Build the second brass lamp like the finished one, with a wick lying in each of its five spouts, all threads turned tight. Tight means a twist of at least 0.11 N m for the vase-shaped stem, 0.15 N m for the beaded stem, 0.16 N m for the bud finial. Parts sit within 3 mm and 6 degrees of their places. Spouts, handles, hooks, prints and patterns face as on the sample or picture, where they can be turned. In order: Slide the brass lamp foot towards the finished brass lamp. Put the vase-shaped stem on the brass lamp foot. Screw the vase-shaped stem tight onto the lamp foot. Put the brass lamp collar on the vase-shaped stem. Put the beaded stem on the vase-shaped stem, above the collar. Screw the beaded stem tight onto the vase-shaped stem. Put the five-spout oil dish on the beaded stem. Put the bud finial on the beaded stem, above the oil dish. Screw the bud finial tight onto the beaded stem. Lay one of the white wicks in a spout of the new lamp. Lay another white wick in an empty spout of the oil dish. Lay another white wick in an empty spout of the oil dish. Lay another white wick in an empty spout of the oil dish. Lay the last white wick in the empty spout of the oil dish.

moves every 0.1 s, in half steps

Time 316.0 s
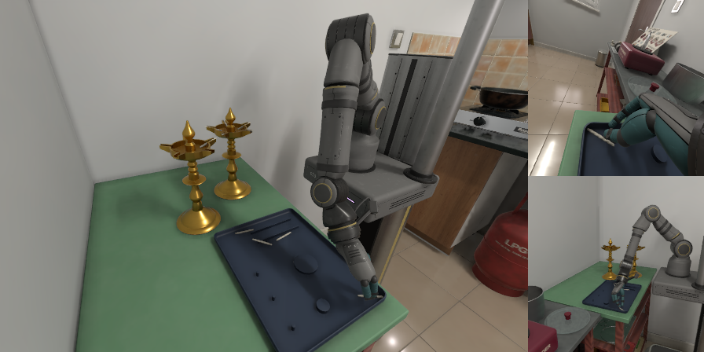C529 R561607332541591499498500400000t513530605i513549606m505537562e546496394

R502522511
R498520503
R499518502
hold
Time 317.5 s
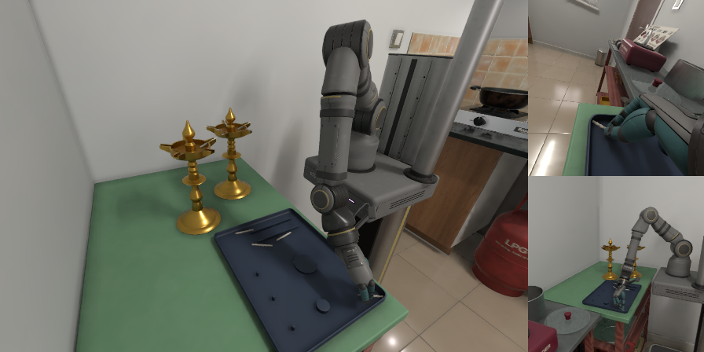C529 R561612333541591499497500400000t514534605i514543605m505537562e545498392

R490502515
R488502519
R488502519
R489502517
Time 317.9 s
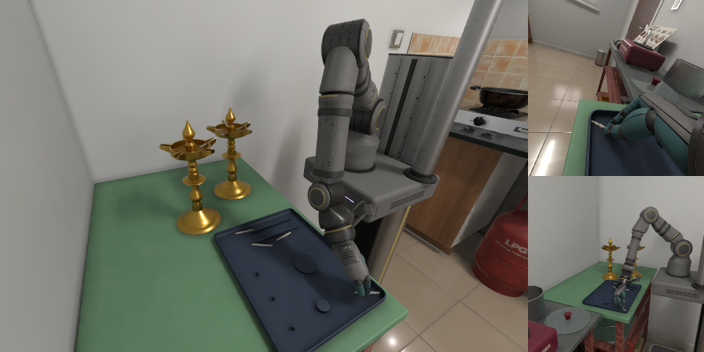C529 R560612336541591499497500400000t514535605i515543606m505537559e544498393

R492502512
hold
hold
hold
R498494503
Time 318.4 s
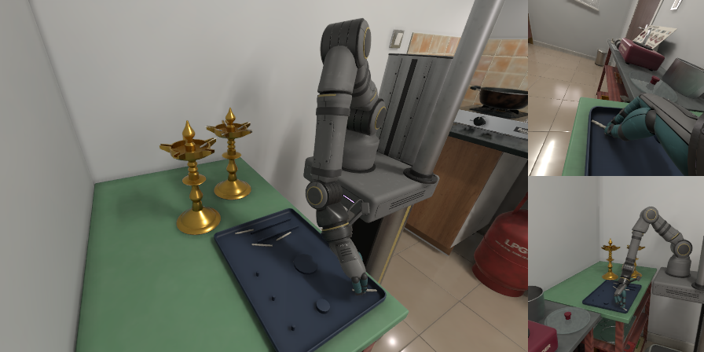C529 R559612337541591499497500400000t514535605i515543606m505537559e544498393

R498484503t499501499i500498499
R499476502t499498499i499502500m500500502
R500474500t500495499i499505500m500500503
R499482502i499507500
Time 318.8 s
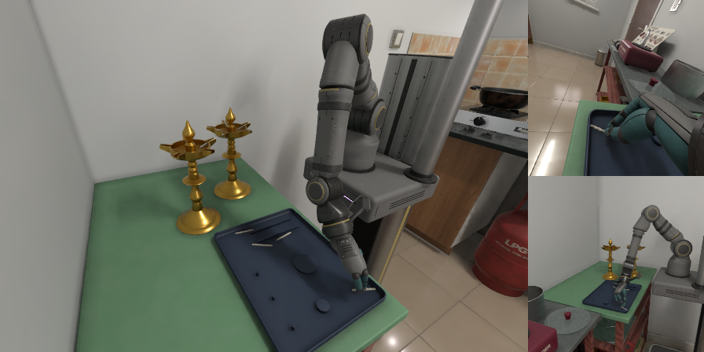C529 R559609337540591499497500400000t513532605i514543605m505537561e545495395

R499490502t500498500
Ri500504499
hold
hold
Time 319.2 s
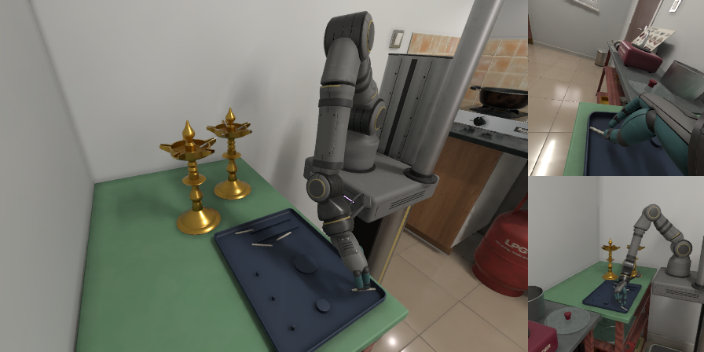C529 R559607337541591499497500400000t513530605i514549605m505537562e546495396

hold
R496500502500498500500
R493498507499496502500
R489496514496492502500e483500515
R482494521494490506500e473498528
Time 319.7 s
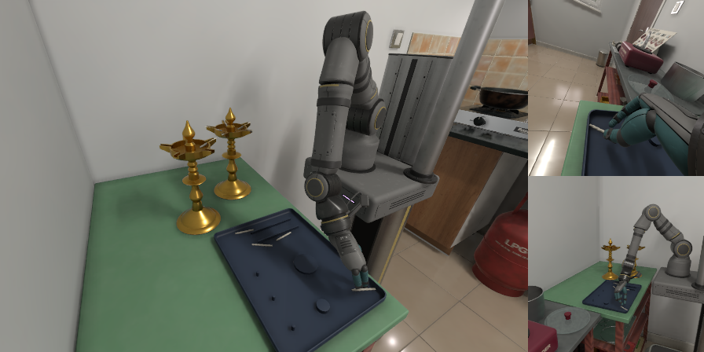C529 R558607338540592499500499400000t513530605i514549605m505537562e545494396

R476492530493484507500e464498541
R467488536491480511500e463496550
R461484542489476514500e461496561
R455480548485474519500e461494572
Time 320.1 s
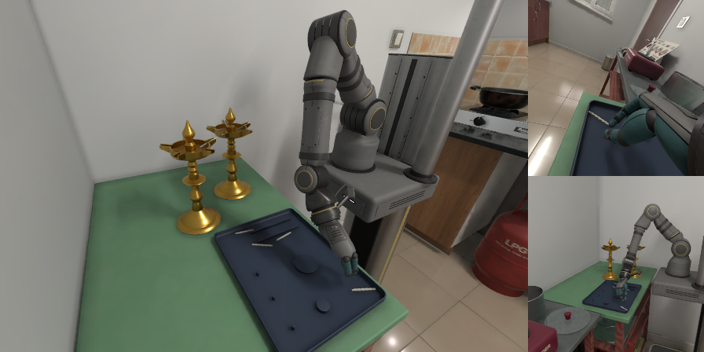C529 R553606343535594498510495401000t513530605i514549605m505537562e539494404

R449478550482472524500e462494582
R444476554480472528500e469494589
R437474557480470532500e477494595
R434472560479470536500e487494598
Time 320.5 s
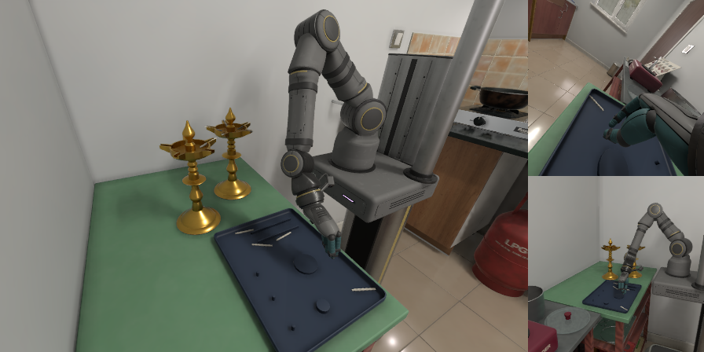C529 R542601353518598491530486406000t513530605i514549605m505537562e533493419

R431472560480470542500e496492599
R430472562482472543500e505492596
R431472560485474545500e514492590
R434474560488476545500e521492582
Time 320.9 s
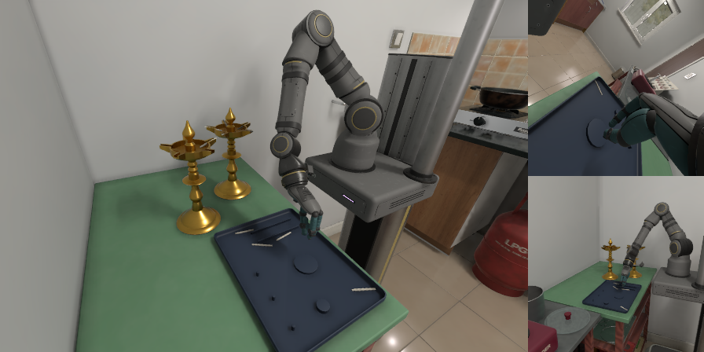C529 R530596363494598482549487414000t513530605i514549605m505537562e534492435

R438476556491480544500e526494574
R445480553493482541500e527494562
R454482546495484535500e527496550
R463486536497488527500e523496538
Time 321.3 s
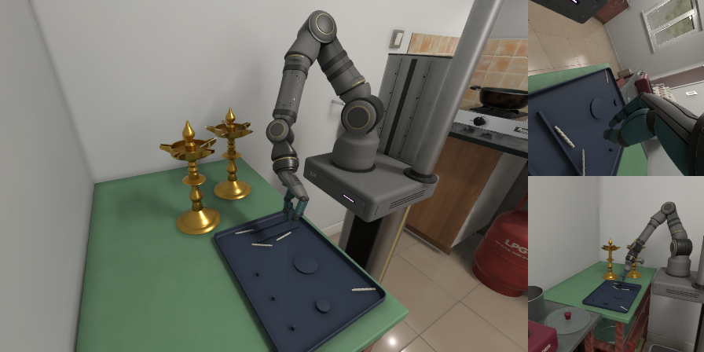C529 R520593371474593476560496420000t513530605i514549605m505537562e538490447

R474490526500492519500e517498525
R483494515500496512500e510498514
Re506498506
hold
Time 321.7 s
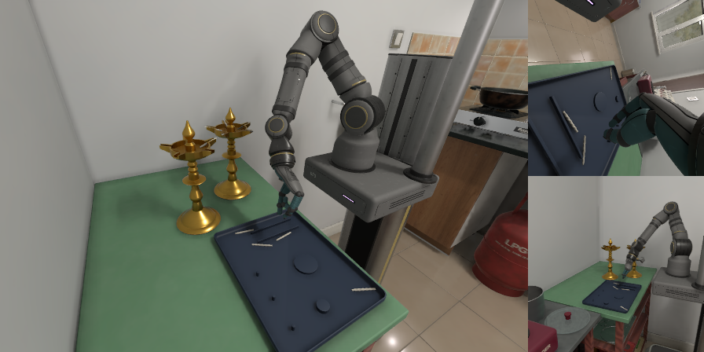C529 R517592374468591475562500422000t513530605i514549605m505537562e540490450

hold
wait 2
R500526500
R500550500
R500570500
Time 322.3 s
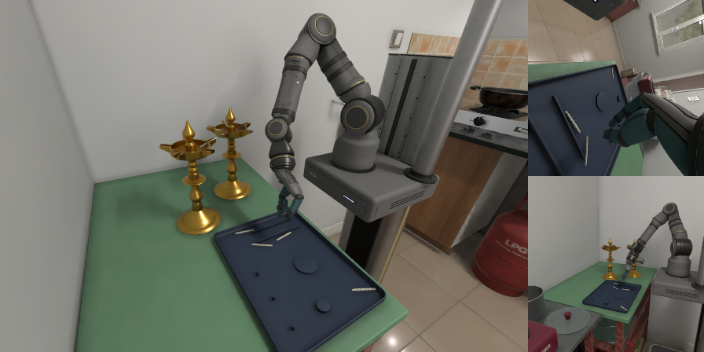C529 R517595374468591474562500422000t513530605i514549605m505537562e537493451

R498568499
R500548500e462544511
Re481524507
hold
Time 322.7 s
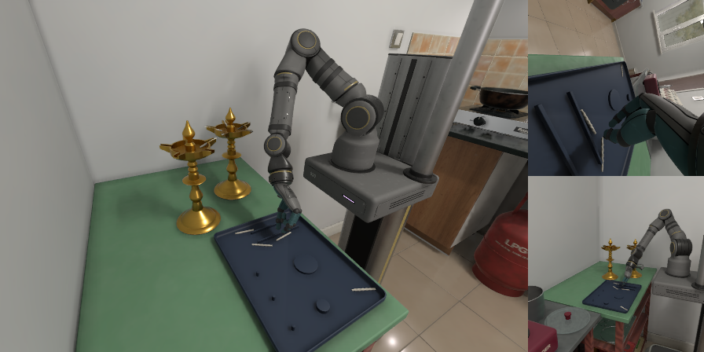C529 R517604374468591474562500422000t513530605i514549605m505537562e530501453

hold
hold
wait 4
R500514500502502501500
R500528500502506501500e481532511
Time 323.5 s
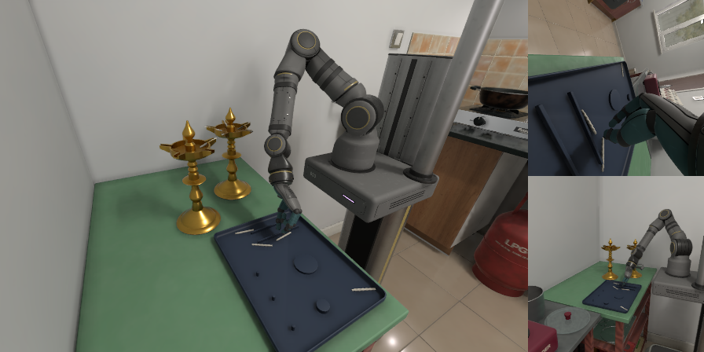C529 R517605374468591475562500422000t513530605i514549605m505537562e530501453

R500534500
R499530502
R499524502
R500520500
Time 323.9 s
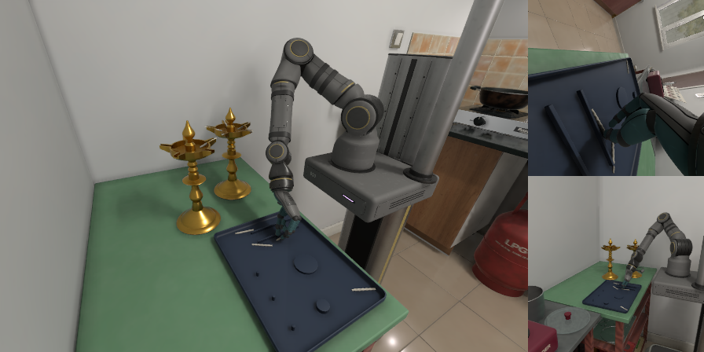C529 R517610374467591476560500420000t513530605i514549605m505537562e526507455

R498514499
hold
Rt500498500
hold
Rt500497501i499500501
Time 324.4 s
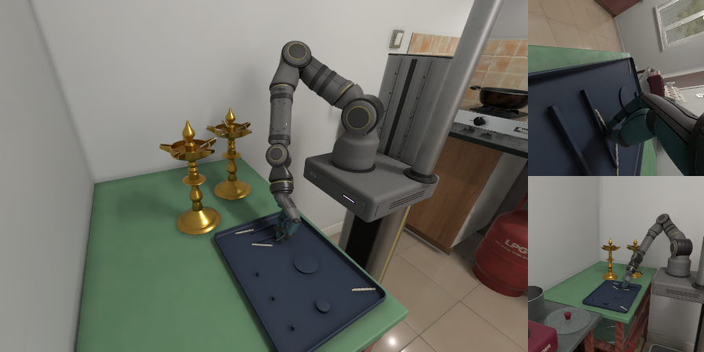C529 R518612374467591476560500420000t512531604i514548605m505537562e525509455

Rt501498501
Ri500497501
Rt501499500i501495500
Rt501501500
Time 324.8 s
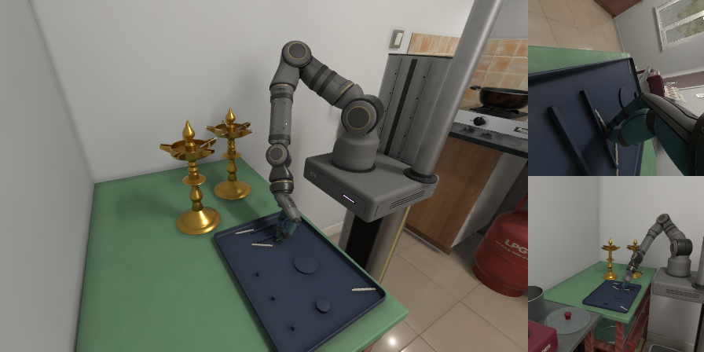C529 R518611374467591476560500420000t512531604i513546606m505537562e525508455

R497504501t501505499i501495498m500500499
R499504497t501507498i501493497m500500497
R503504492t501507498
R506502487t500502500i500499500m500500497
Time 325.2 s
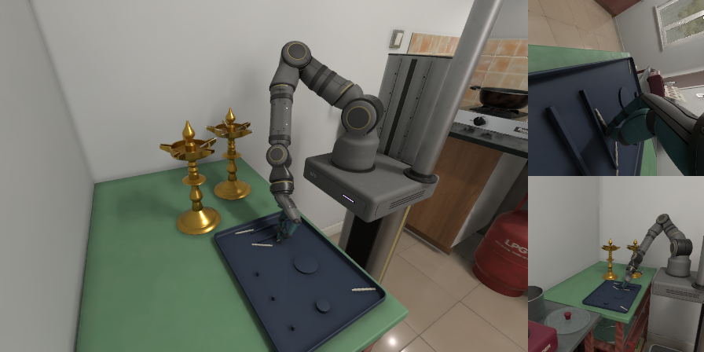C529 R518612373467591476560501420000t512534604i514542604m505537560e525509455

R508502484m500500498
R509502482
R510502480i500499500
R510502480
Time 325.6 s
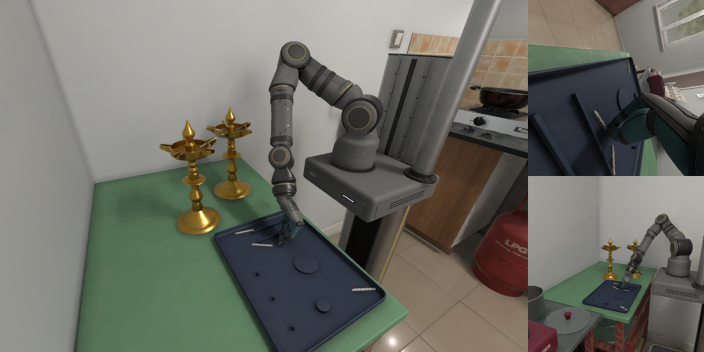C529 R519611371467591476560501420000t512534604i514542605m505537558e524509453

R512502481
Rt501503499i500498499m500500501
R504502493
Rt502504499
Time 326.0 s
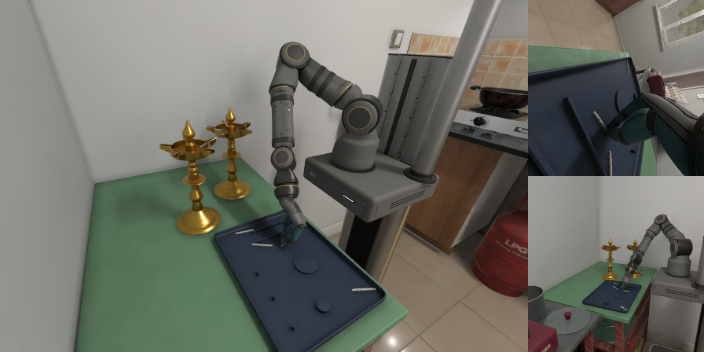C529 R521612369467591476560501420000t511533604i514541605m505537559e523509452

hold
hold
R501488498t502503499i500499500
R501474498t502500500i500503501m500500501
R499464497502506497500t501497500i499505500m500500503
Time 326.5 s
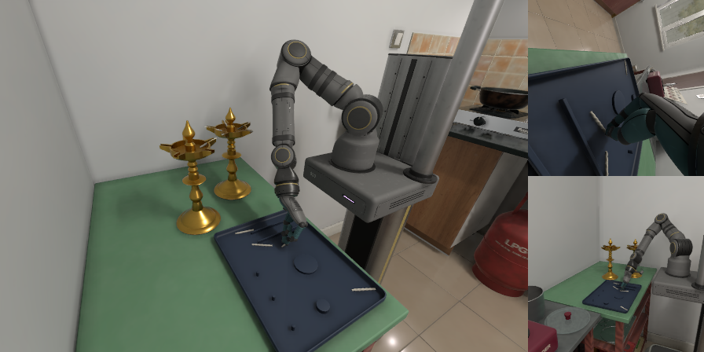C529 R521609369467591476560501420000t512534604i514543605m505537559e524508452

R495464497504512493500t500495501i499506500m500500503
R487468491508522488500i499506500
R480472487508530484500i499505500
R472478480510536480500i499505500
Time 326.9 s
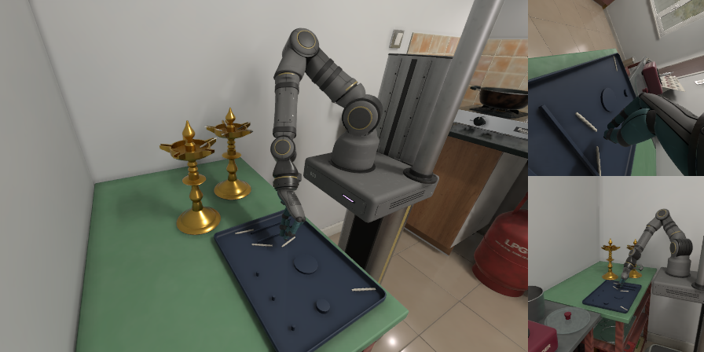C529 R519604368470594483551501414000t512530605i514544606m505537562e528501448

R468484480508538479500i500504500
R466492478510540478500i500504500
R465496480507540478500i500504500
R464498479507540478500i499504500
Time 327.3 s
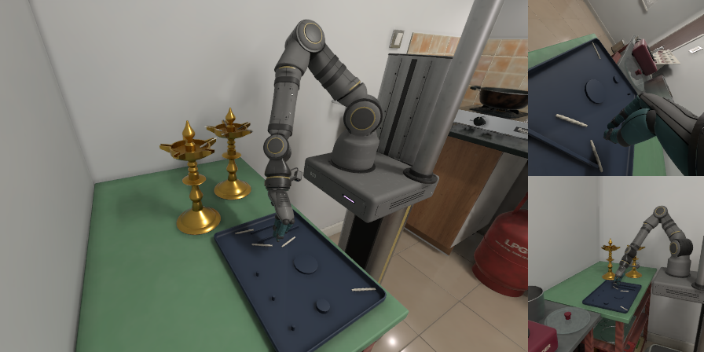C529 R514603364481598495527500404000t512530605i514544606m505537562e529496440

R464500479505538477500i499504500
R464504479503538476500i499504500
R462506481502538478500i500504500
R466508483502532482500i500504500
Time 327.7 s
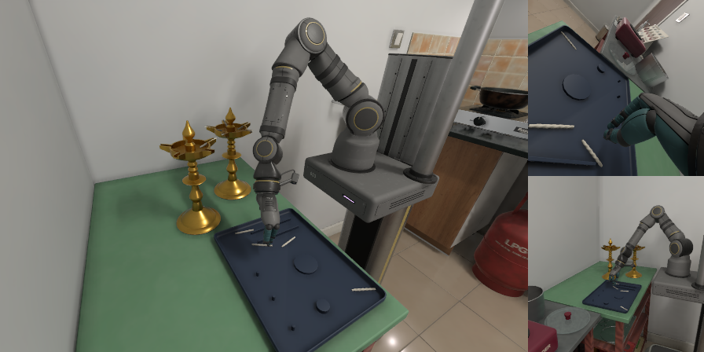C529 R508603361495600500505500400000t512530605i514544606m505537562e529496432

R472506484501526487500i499504500
R482504491i499504500
R490502496500508496500i499504500
R497500501i500504500
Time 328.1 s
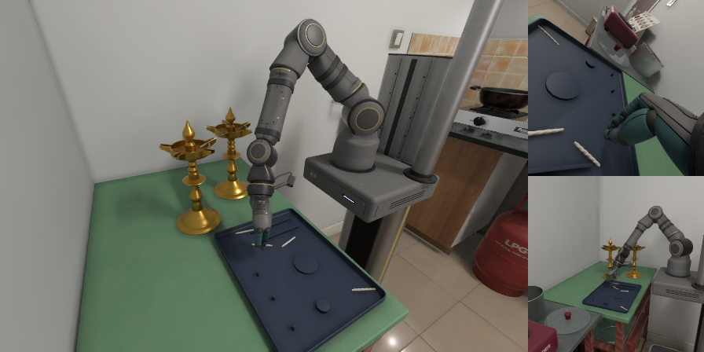C529 R505604359500600501496501400000t512530605i514544606m505537562e528497429

R500500500498500499500i500504500
Ri499504500
Ri499504500
Ri499504500
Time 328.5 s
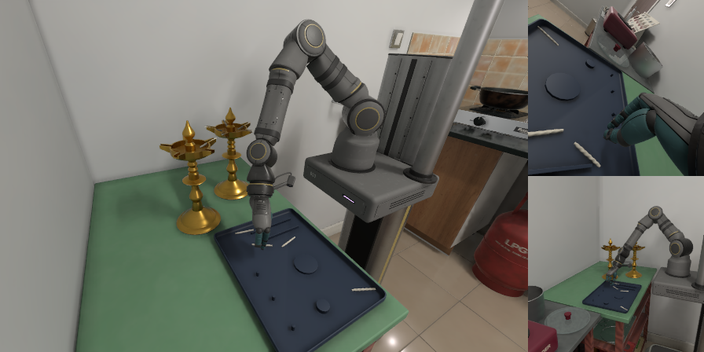C529 R505604359500600500496500400000t512530605i514544606m505537562e528497429

Ri500504500
Ri500504500
Ri499504500
Ri499504500
Ri499504500
Ri500504500
Ri500504500
R500500504i499504500
R502502515i499504500e504496505
R506504528i499504500e504496517
R510508537i500504500
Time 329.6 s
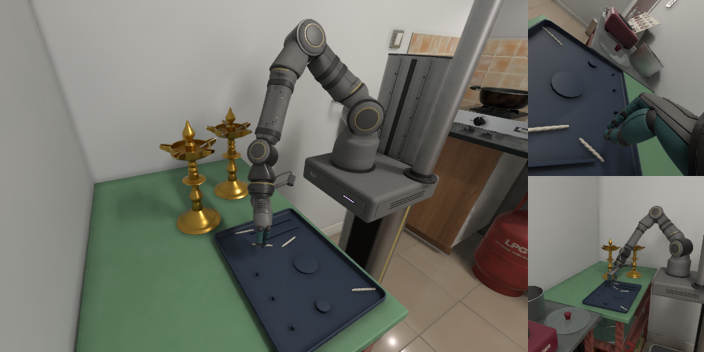C529 R506605362500600500496500400000t512530605i514544606m505537562e528497430

R510512540i500504500
R509518534i499504500
R506524528i499504500
R504524517i499504500
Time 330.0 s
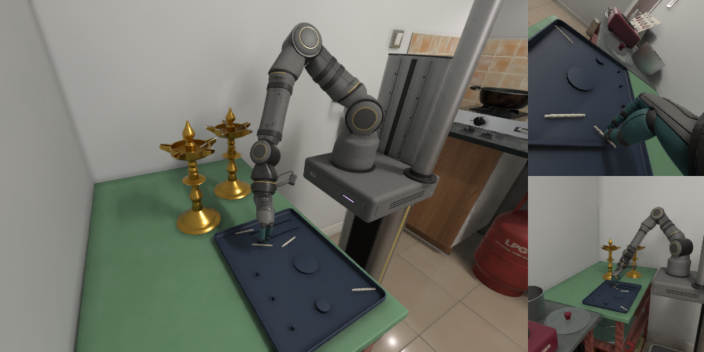C529 R507607367500600500496500400000t512530605i514544606m505537562e527498436

R502522508i500504500
R501520503i500504500
R500516500i499504500
R498510499i499504500
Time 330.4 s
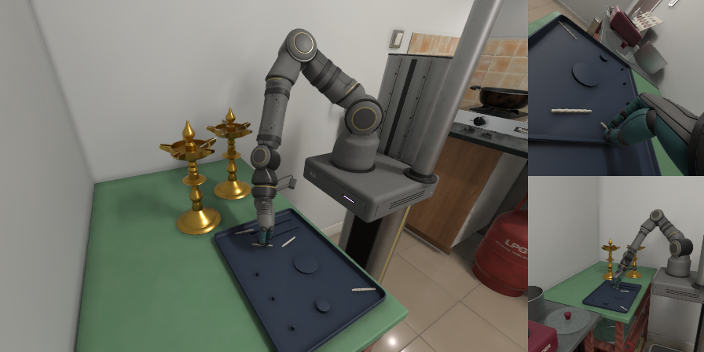C529 R508611368500600500496500400000t512530605i514544606m505537562e524502438

Ri499505500
Ri499506499
R499502502i499507498
hold
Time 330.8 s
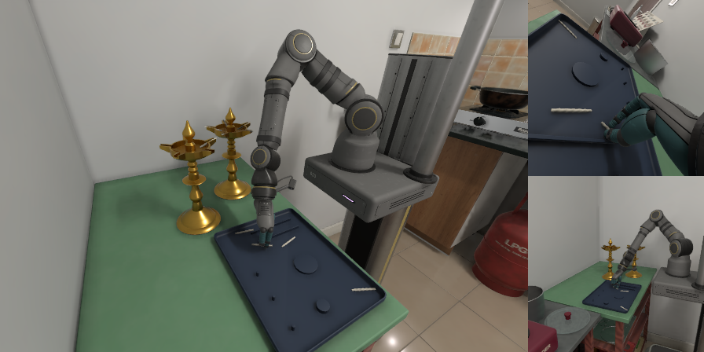C529 R507612368500600500496500400000t512530605i513549604m505537562e524502438

Rt500502500i500501500
Rt500506500i500500501
hold
Ri500497500
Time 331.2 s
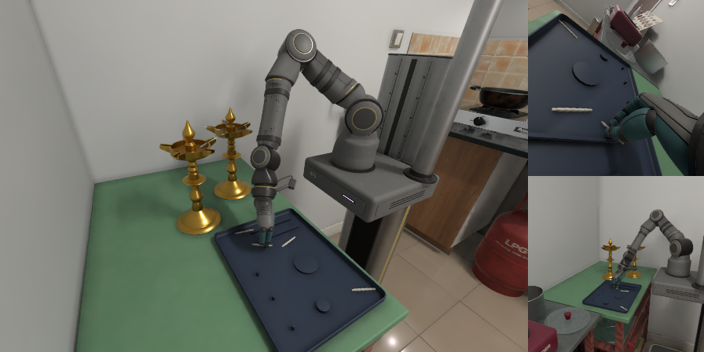C529 R507611368500600500496500400000t512533605i513550605m505537562e524502438

Ri500496500
R499502494
R499502487i500496500
R498502480t500505498i500498499
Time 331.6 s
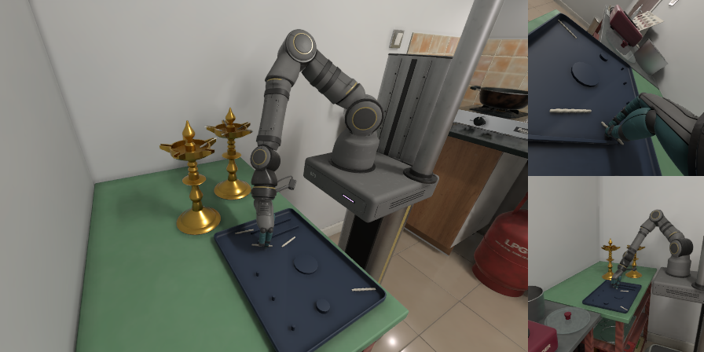C529 R507611368500600500496500400000t512535605i514546605m505537562e524502437

R499502476i500499499m500500498
R498502473
R499502471t501504499m500500498
R499500471
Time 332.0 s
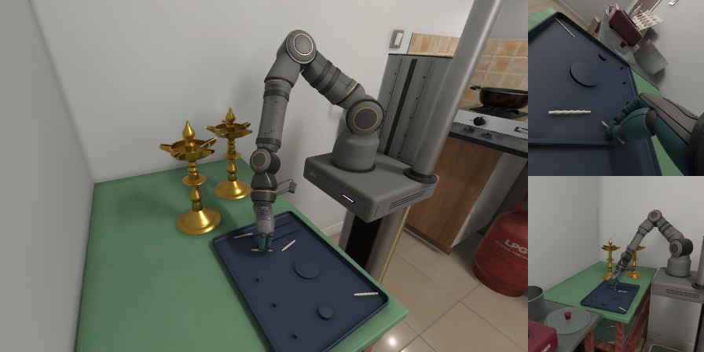C529 R507612364500600500496500400000t512536604i514547605m505537560e523503434

R499500471m500500499
R498502477
hold
hold
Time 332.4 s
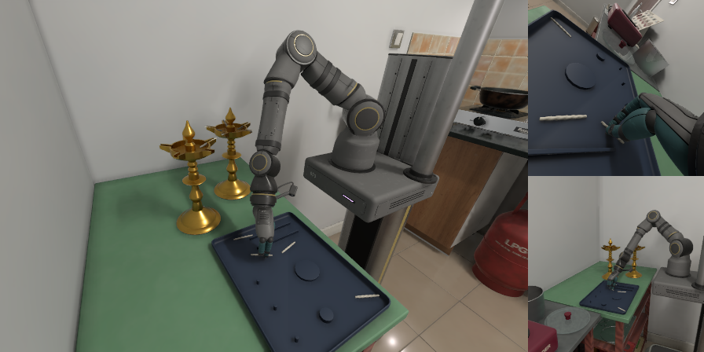C529 R507612360500600500496500400000t513537605i514547605m506537560e523503431

hold
R498486499t500502500
R498468499t500501500i500499500
R499446497t500499500i500501500
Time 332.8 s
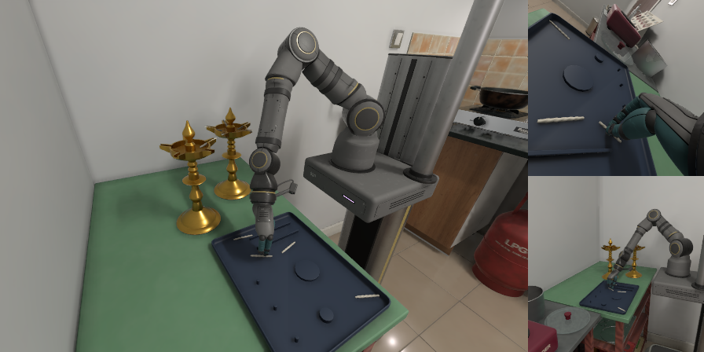C529 R507609359500600500496500400000t513537605i514547605m506537559e524501431

R500430500t500493500i500504500m500500501
R500406500i500502500m500500502
R500384500
R500368500
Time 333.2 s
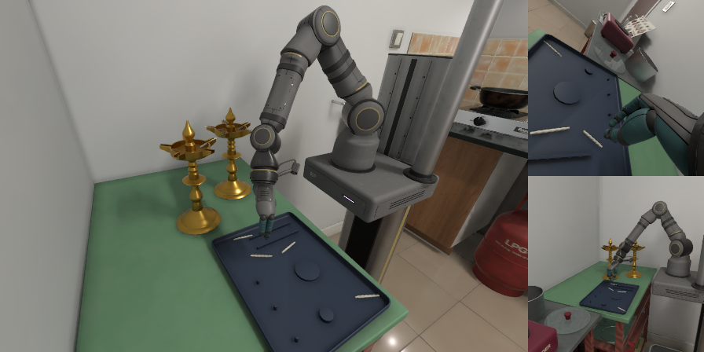C529 R507592359500600500496500400000t512531605i514549605m506537561e535490428

R500362500m500500501
R500366500
R500378500
R499416502
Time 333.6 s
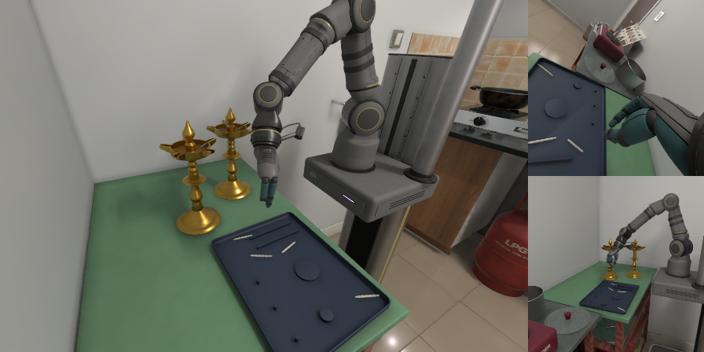C529 R507570359499600500496500400000t513530605i514549605m506537562e554480426

hold
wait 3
R500500500
hold
R500500500501502498500
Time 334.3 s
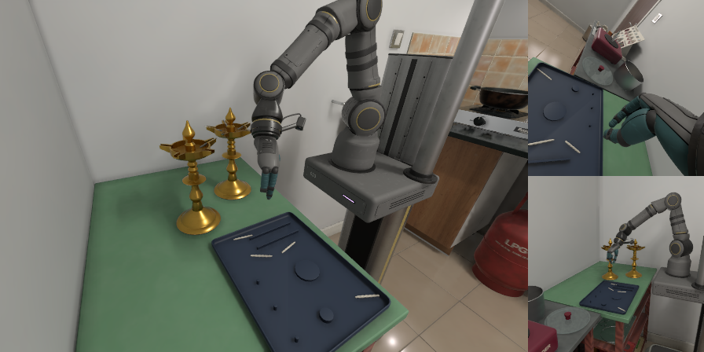C529 R507567359500600500496500400000t513530605i514549605m506537562e557478426

R500500500502504497500
R501502498503506492500
R504506498503510488500
R507510497505516482500e493502488
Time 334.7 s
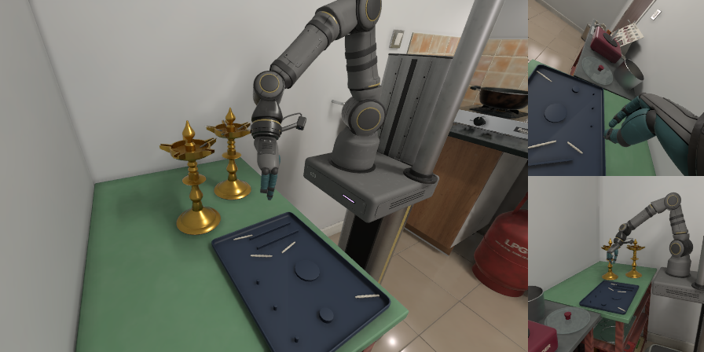C529 R508568359503600501493502400000t513530605i514549605m506537562e557479426

R509512496508522477500
R512516496511528471500
R515520495516534467500
R515524495520538465500e485508476
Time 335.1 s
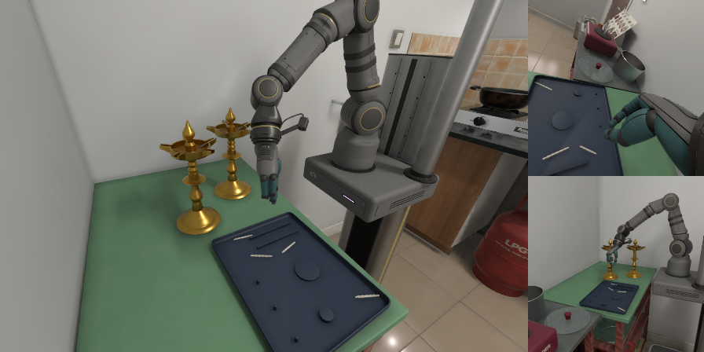C529 R510570359517598505482508402000t513530605i514549605m506537562e555480423

R514526497524544463500e486510470
R514530497526550462500e488512464
R511532498533558464500e488514459
R510536499538562467500e491514454
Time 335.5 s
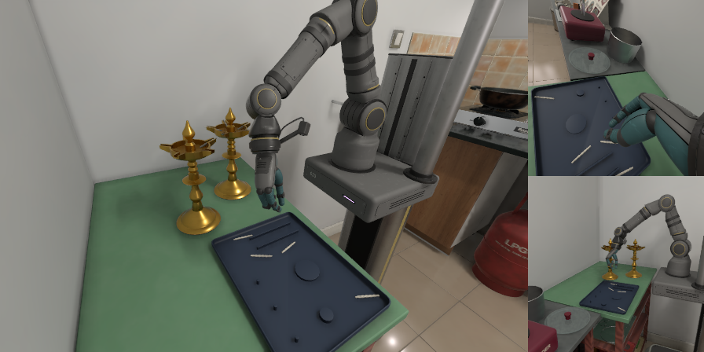C529 R513574358540591511461527412000t513530605i514549605m506537562e552481418

R506538499543568473500e495516449
R502540504547574478500e498516447
R495540508549578486500e507516445
R490540515550582496500e513516442
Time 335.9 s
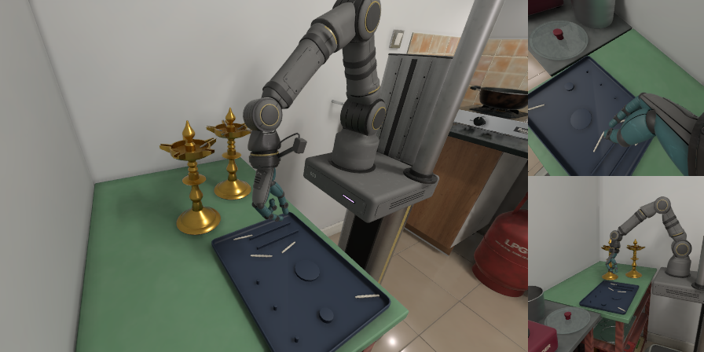C529 R515581358560579512435557450000t513530605i514549605m506537562e552484409

R483538520550586508500e522516443
R477534525548588518500e530516446
R468528532544590528500e536516447
R462518537537588538500e543514451
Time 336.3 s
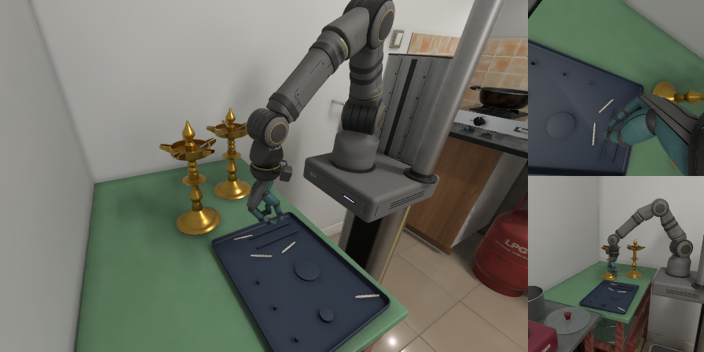C529 R512587361560580505420560497000t513530605i514549605m506537562e556487400

R456508543530586545500e547510456
R452498545523582553500
R450490549516578557500
R451480551509574560500
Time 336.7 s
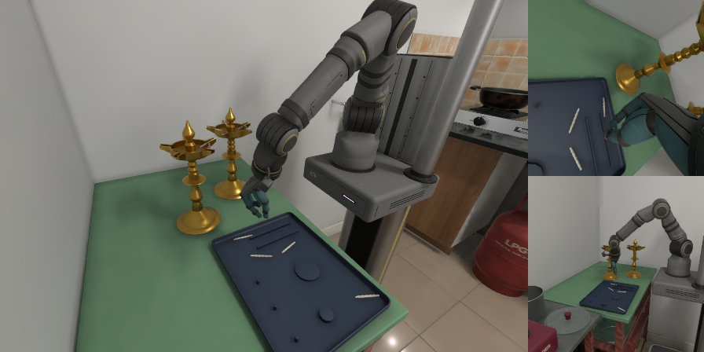C529 R503589369532594494420530552000t513530605i514549605m506537562e564489393

R454474554503568559500
R458470554497560557500
R464468553493554552500e544502490
R469468552490546548500e540500497
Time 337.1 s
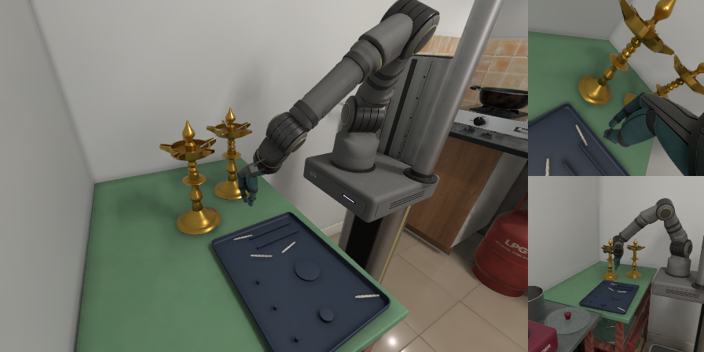C529 R494584378496599489439507579000t513530605i514549605m506537562e572489390

R474468548489540543500e534500498
R479472541488532537500e532502499
R484476533490526531500e524502499
R488480526491520525500
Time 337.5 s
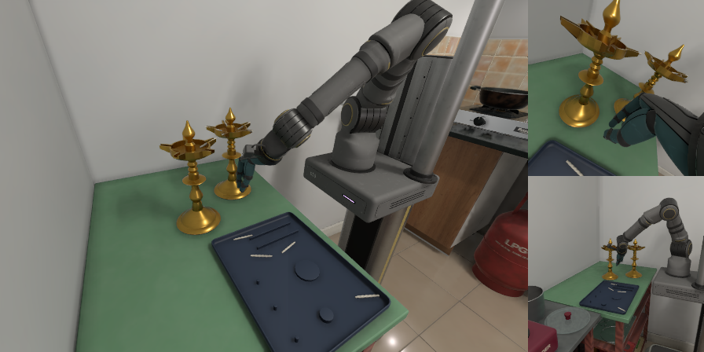C529 R490579385471594485456500590000t513530605i514549605m506537562e577489390

R492486516494514517500
R495492511496508510500
R497496505498504503500
hold
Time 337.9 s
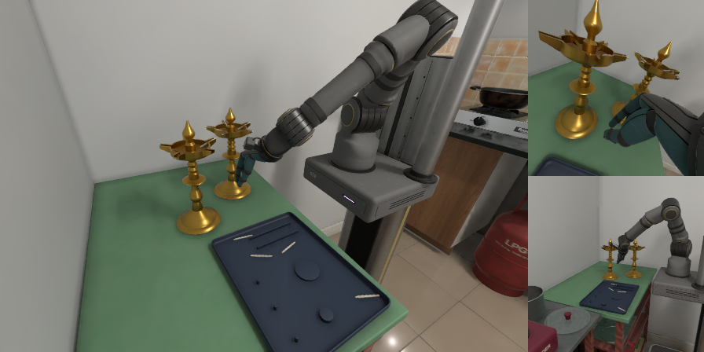C529 R489577387462591485462500592000t513530605i514549605m506537562e579489390

hold
R499522502
R499544502
R499574502
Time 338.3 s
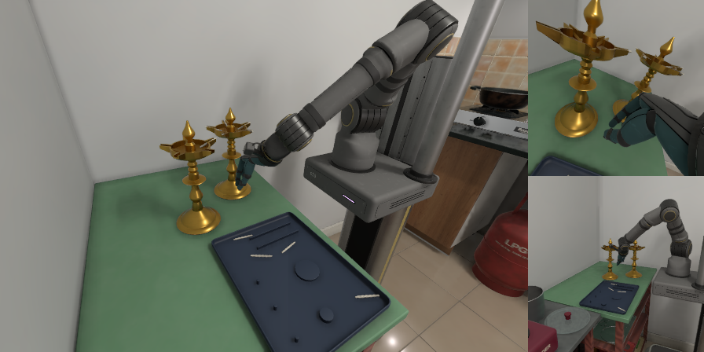C529 R489580387462591485462500593000t513530605i514549605m506537562e579491388

R498590499
R499600502
R499600502
R499586502
